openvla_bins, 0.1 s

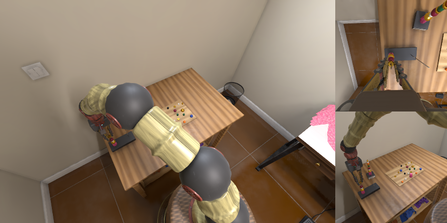R -351 140 902, 0 59 81, 84 -43 32, 18. Base. Camera 977, 1 -58 -81

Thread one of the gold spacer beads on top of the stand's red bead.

129 131 133 128 128 128 16 128 128 128
